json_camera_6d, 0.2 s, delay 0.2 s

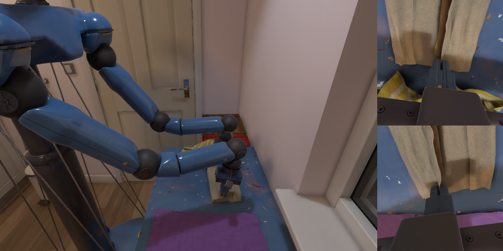R 143 275 814, -12 86 49, 99 13 1, 2. L 152 184 979, -13 86 49, -99 -14 -2, 2. Base. Camera 1504, -5 -87 -48
{"right": {"position": [0.143, 0.275, 0.814], "rotation": [0.062, -0.491, 0.869, 0.991, 0.135, 0.006], "gripper": 0.002}, "left": {"position": [0.152, 0.184, 0.979], "rotation": [-0.054, 0.485, -0.873, -0.990, -0.137, -0.015], "gripper": 0.002}, "base": [0.000, 0.000, 0.000]}

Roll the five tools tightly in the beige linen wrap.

{"right": {"position": [0.147, 0.280, 0.816], "rotation": [0.038, -0.486, 0.873, 0.991, 0.130, 0.030], "gripper": 0.003}, "left": {"position": [0.156, 0.188, 0.982], "rotation": [-0.033, 0.493, -0.870, -0.991, -0.126, -0.034], "gripper": 0.003}, "base": [0.000, 0.000, 0.000]}
